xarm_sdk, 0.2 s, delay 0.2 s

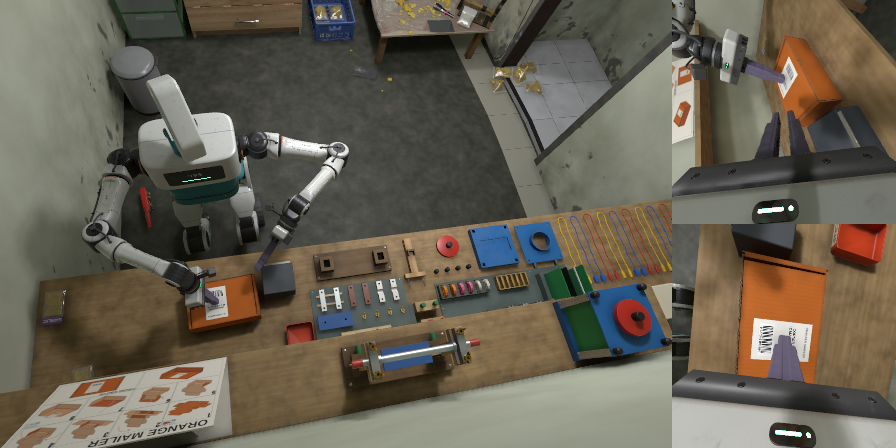R 583 -11 859, 18 25 -95, 98 -7 17, 0. L 510 165 933, 60 -67 -44, -42 21 -88, 14. Base. Camera 927 197 2326, -34 18 -92, 23 97 10
right.set_servo_cartesian([583.3, -11.4, 859.4, 169.9, -14.9, 88.7])
right.set_gripper_position(0)
left.set_servo_cartesian([509.6, 165.0, 932.8, -116.5, -9.0, -133.9])
left.set_gripper_position(94)
base.move(0.0, 0.0, 0.0)

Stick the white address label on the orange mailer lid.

right.set_servo_cartesian([558.2, -10.9, 868.6, 170.1, -15.0, 88.7])
left.set_servo_cartesian([527.4, 221.2, 944.3, -120.6, -4.7, -133.8])
